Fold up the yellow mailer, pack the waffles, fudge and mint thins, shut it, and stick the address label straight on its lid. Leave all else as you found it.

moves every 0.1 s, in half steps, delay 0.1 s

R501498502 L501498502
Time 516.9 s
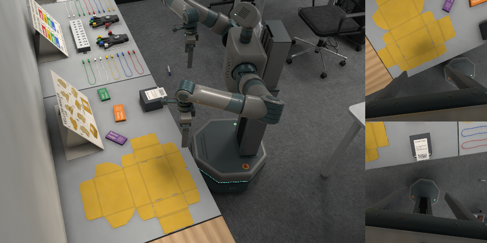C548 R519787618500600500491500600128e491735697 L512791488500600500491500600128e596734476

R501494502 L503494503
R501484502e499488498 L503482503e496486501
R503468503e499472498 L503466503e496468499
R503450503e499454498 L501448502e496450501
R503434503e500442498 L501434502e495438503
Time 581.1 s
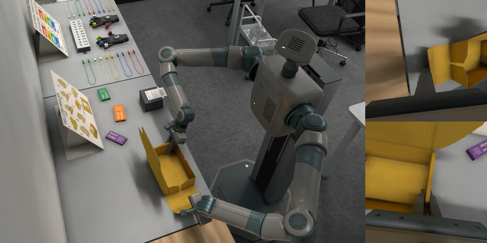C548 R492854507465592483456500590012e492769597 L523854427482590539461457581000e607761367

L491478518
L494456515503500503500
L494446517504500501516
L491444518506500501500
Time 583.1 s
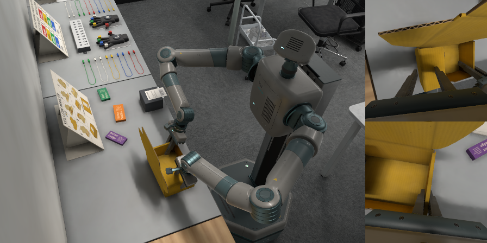C548 R492854507466592483456500590012e492769597 L510836455486596522458474587055e577746383

L514540512454496511495
L520546509452496517500
L521548505453496523486
L522550501460496527500
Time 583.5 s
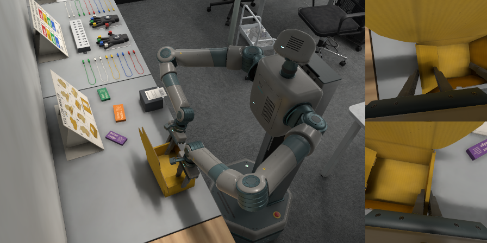C548 R492854507466592483456500590012e492768597 L512843456479598498457493590037e567743391

L522552501470498530490
L520548495482498522485
L516542494492500515484
L515540491
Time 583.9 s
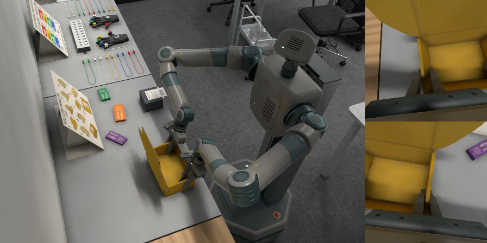C548 R492854508466592483456500590012e492768597 L515847456465592484457499590024e563747395

L516546487499498498490e500528498
L516546487500498494490
L516546487498498491490
L513544489498500491500
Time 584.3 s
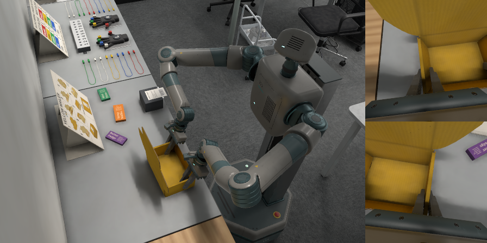C548 R492854508465592483456501590012e492769597 L515848456462591485457497590023e564748394

L513542489
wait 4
L510528492
L506516493
L504506493
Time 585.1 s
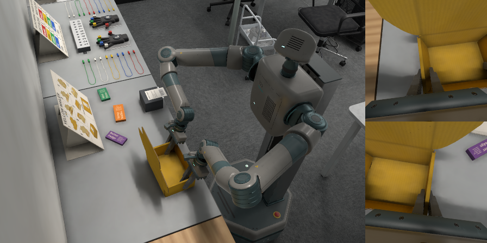C548 R492854508466592483456501590012e492769597 L515848456463592485457497590023e564748394

L504500491
L504498491
L504498493495502495490
L503498495495502497491
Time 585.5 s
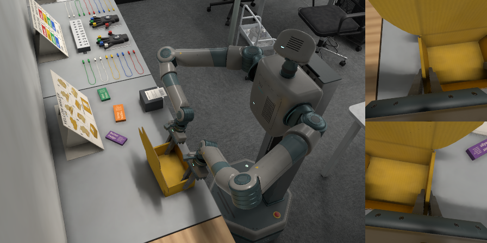C548 R492854508466592483456500590012e492768597 L515848455465592485457498590017e564748393

hold
L500500498499500498494
L500500498499500498500
L500500500
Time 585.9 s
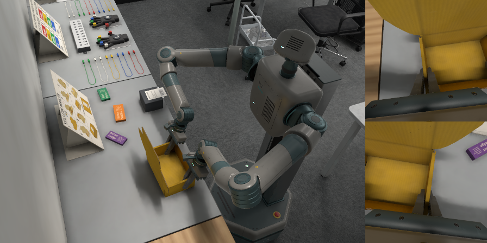C548 R492854508466592483456500590012e492768597 L515848454466593485458499591010e564747393

hold
L500500502
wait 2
R501506502500500498512 L500500502500500500503
R501494502
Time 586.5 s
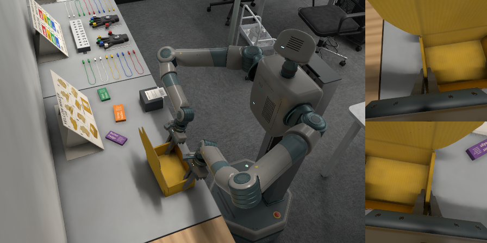C548 R492854508466592483456500590012e492768597 L515848454466593484458500591010e564747394

R506470501
R507438504
R513400507 L504504501
R515378508500500500497e495422511 L508510502
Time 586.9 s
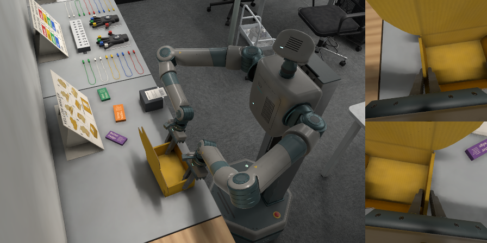C548 R492849508467593483456500590024e491764598 L515848454466593484458500591014e564747394

R510386500494500490500e500424527 L508518502
R498408491489498479495 L506524501
R484440480482496467500 L504528499e494518507
R477462468477494459500 L502528499
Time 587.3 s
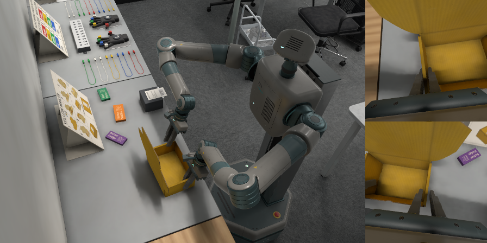C548 R493833508472594481456505590019e492754603 L516850455466593484458499591014e563749394

R481476446474494456495
R491480421471492458500 L502514499500500500496
R504482394471492458496 L502510499500500500505
R515482374471492460500 L502508499500500500505
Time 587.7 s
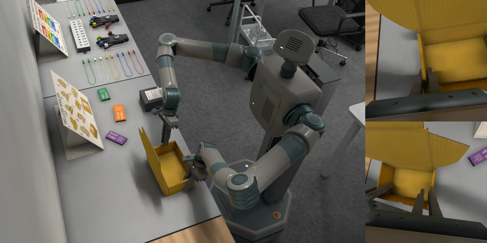C548 R491829500495595468457527586010e492756605 L516852455466593484457500590013e563750394

R527484360474494465497e485540418 L502508499500500498505
R534488356478496472500e485534402
R544496356484498482497e487528386 L502506500
R552502358e490518374
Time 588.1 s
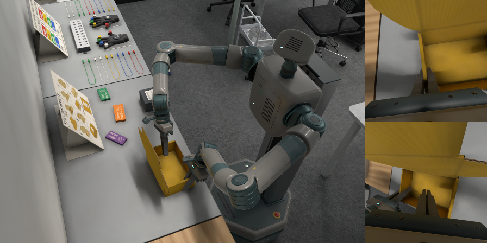C548 R494827479513589456461545580000e490761591 L516852454466593484457499590010e563750394

R556506359
R556510366
R546524390
R536540420
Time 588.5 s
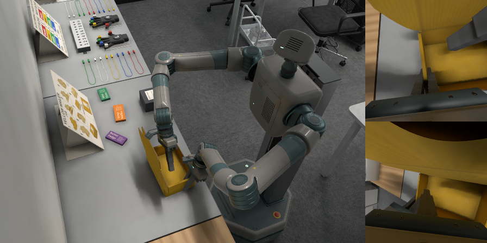C548 R503828458516587454462548579000e490763571 L516852454466593484457499590010e563750394

R520548453
R512548478
R504546493
R502542499 L502504500498500500505
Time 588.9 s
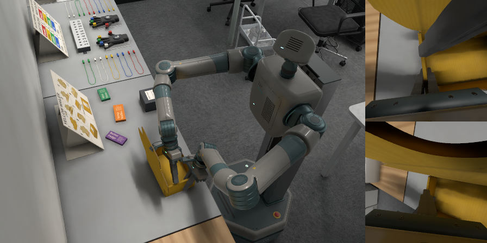C548 R506835450516587454462548579000e491767566 L516852454466593484457499590010e563750394

R502542500
R502546500
R502548500
R502546499
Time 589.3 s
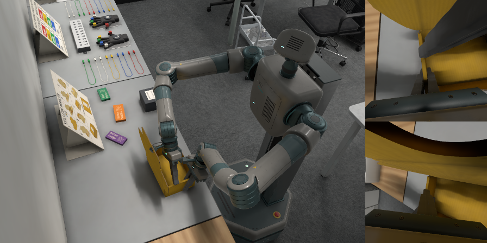C548 R506835450517586452462550578000e491769566 L516853454466593484457500590009e563750394

hold
L501502502500500500500
hold
R502546499505500503500
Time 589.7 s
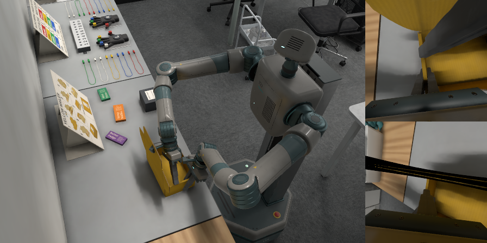C548 R506835450517586452462551577000e491769566 L516853454466593484457500590009e563750394

hold
hold
hold
L500500498500500500500
hold
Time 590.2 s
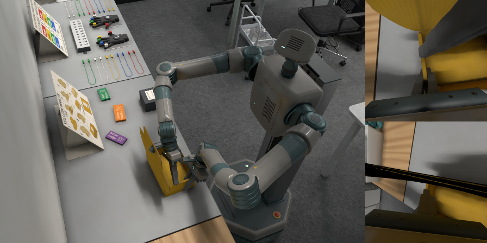C548 R506835450518586452462551577000e491769566 L516853454466593484457499590009e564751394

hold
hold
L500500498500500500500
hold
hold
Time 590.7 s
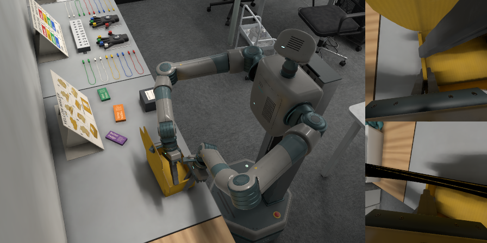C548 R506835450518586452462551577000e491769566 L516853454465593485457499590009e564751393

hold
L500500498500500500515
hold
hold
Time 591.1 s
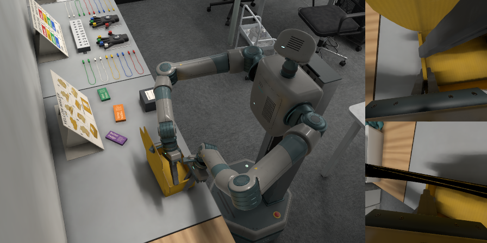C548 R506835449518586452462551577000e491770566 L516853454465593485457498590024e564751393

hold
hold
hold
hold
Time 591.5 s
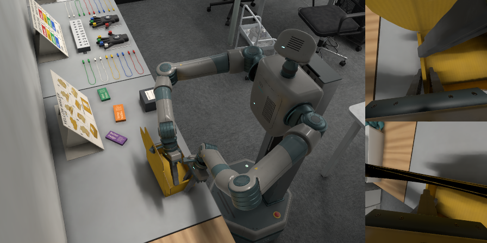C548 R507835449518585451462552577000e491770566 L516853454465593485457498590024e564751393

R500530506 L498490500499500498500
R500508506 L498474501
R499484514507500504500 L497444503
R498462524 L499412504498500500500e506436500
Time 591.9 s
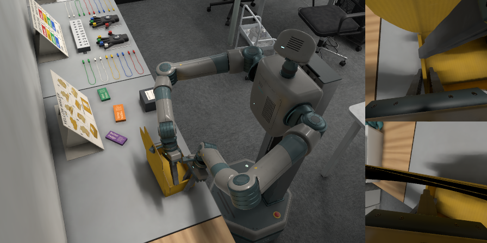C548 R506835450517586453462550578000e491769566 L515850454466593485457499590024e564748394

R493448554 L502386499e516414494
R483444593 L507370489e528406488
R475454626 L515382465e551414467
R467466642502504500510 L519408431e578434443
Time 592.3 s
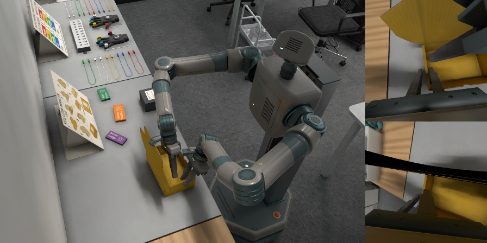C548 R504828461516587454462549579000e490763577 L516832452466593484457500590024e568735392

R456474644506514500508 L519450398e594466429
R446482641511526499510 L516488376e602496420
R439490637515538499500 L516512378e594514429
R434494634517546498506 L514518392e583520440
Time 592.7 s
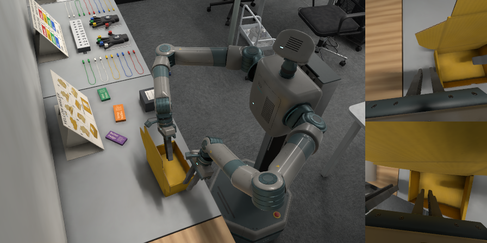C548 R496825482511589456470546584013e491760597 L518827436466593484457500590024e583731380

R430496633519550499500 L513512421e562514458
R428498633519552499506 L510506453
R426500632519552499500
R424500630519552499506
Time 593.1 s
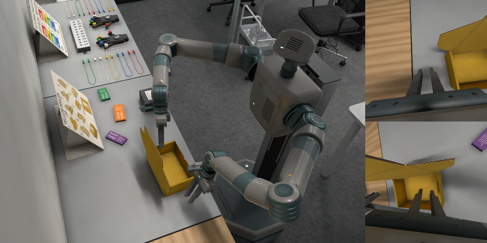C548 R484824502501593463495537593025e494755612 L520828426466593484457500590024e591733375

R423502629519550499500
R419502626519550499506e521480557
R417504626518550500500
R413504625518552500506
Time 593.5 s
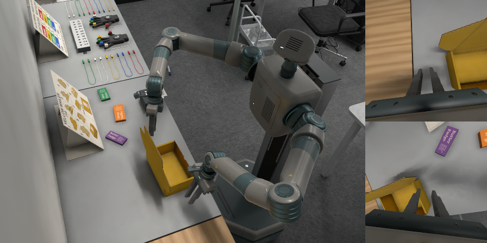C548 R471825521493596473520528594037e498753622 L520829426466593484457500590024e591733375

R412504622518552500500
R408506621519552499506
R407506617519552499500
R406508615519552499506e503492505
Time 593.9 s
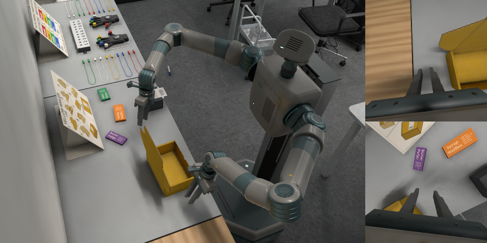C548 R457826539488598484545519587049e500752627 L520828426466593484457500590024e591733375

R409508609518552500500e497492495
R410510605520550501506e493494486
R411512600520550501500e489494477
R415514594518550500505e483498467
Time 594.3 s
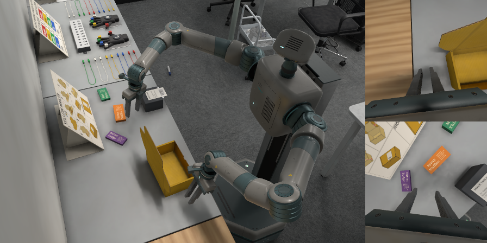C548 R442828556486599498567511573061e500750627 L520829426466593484457500590024e591733375

R420514583518552500500e480504458 L502498500
R427514577518552500506
R437518565518552500500
R447524555518550500505
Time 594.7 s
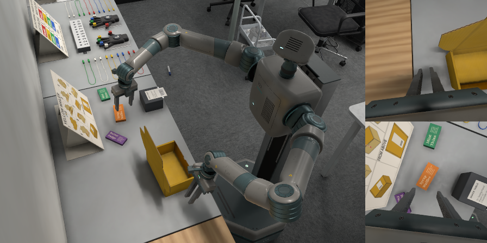C548 R430830568488599511585505553072e497751621 L520828426466593484457500590024e591733375

R458526543518550500500
R469528532518548500500
R481520518515538499500
R491512510
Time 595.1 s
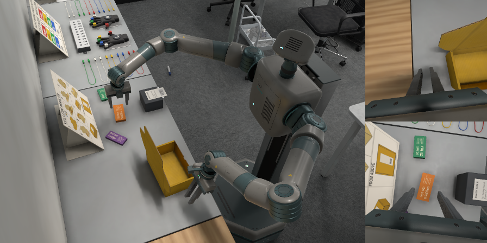C548 R424835573493597523595500530077e494753612 L520829426466593484457500590024e591733375

R499504504506510501500
hold
hold
R502498500
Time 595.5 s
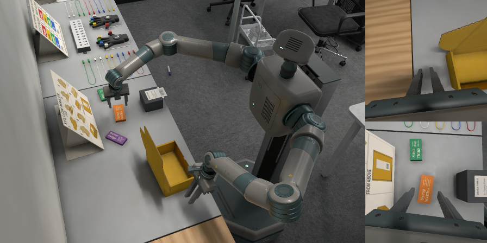C548 R424836574493597525597500526077e494754610 L520828426466593484457500590024e591733375

hold
hold
hold
R504496501
L504498499
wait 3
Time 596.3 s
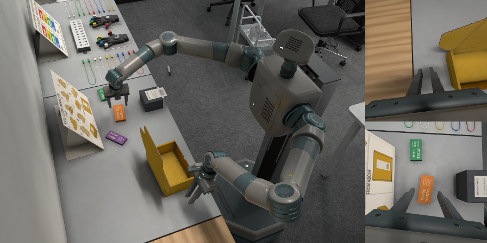C548 R424835574493597525597500526077e494754610 L520828426466593484457500590024e592733375

R502500500
R501516502
R503536505
R502558509
R501572511
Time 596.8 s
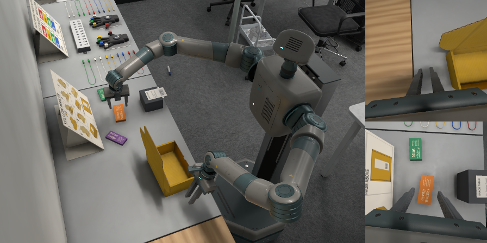C548 R424840574493597525597500526077e493756610 L520828426466593484457500590024e592733375

R501570511
R502560509
R502548507
R503542505
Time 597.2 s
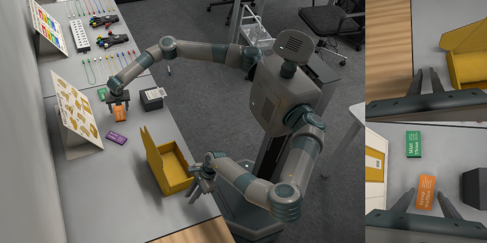C548 R423850576494596525597500525077e494761609 L520828426466593484457500590024e592733375

R501528502
hold
hold
R502500500500500500497
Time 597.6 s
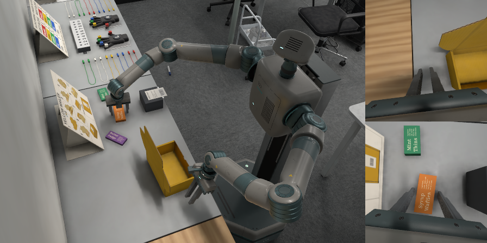C548 R423854576493597525597500526077e494763608 L520828426466593484457500590024e592733375

hold
R502498500500500500497
hold
R502496499500500500497
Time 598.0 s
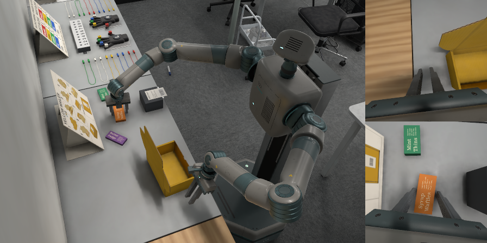C548 R423854576493597525597500526071e494763608 L520828426466593484457500590024e592733375

hold
R502496500500500500497
R502498500
R502498500500500500497
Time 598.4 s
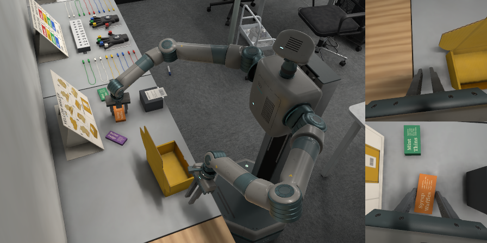C548 R423854576494597525597500526065e494763608 L520828426466593484457500590024e592733375

hold
R504498501500500502497
hold
R504498501500500500497
